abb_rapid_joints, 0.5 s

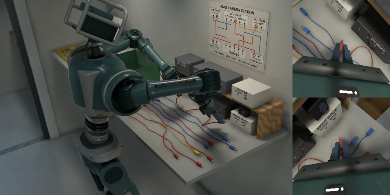R joints 99 35 -126 106 -127 72 -62, 520 -227 81, 47 -32 -82, -55 -83 1, 11. L joints 97 14 -117 101 -117 83 -54, 499 89 104, 47 33 -82, 56 -83 -1, 11. Torso joints 482. Base. Camera -390 -1240 933, 40 79 -46, 86 -49 -9
T_ROB_R: MoveAbsJ [99.3,34.7,-125.8,106.1,-126.6,71.7,-61.9], vmax, fine, tool0;
T_ROB_R: g_MoveTo 10.7;
T_ROB_L: MoveAbsJ [97.5,14.2,-117.4,100.5,-117.4,83.2,-53.5], vmax, fine, tool0;
T_ROB_L: g_MoveTo 10.6;
Set_torso [481.8];
Set_base [0.0,0.0,0.0];

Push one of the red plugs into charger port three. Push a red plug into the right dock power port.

T_ROB_R: MoveAbsJ [95.8,40.3,-126.5,101.7,-134.8,51.1,-86.8], vmax, fine, tool0;
T_ROB_R: g_MoveTo 0.0;
T_ROB_L: MoveAbsJ [92.0,4.4,-118.8,86.0,-124.2,65.7,-75.1], vmax, fine, tool0;
T_ROB_L: g_MoveTo 0.0;
Set_base [-0.1,-0.2,0.0];
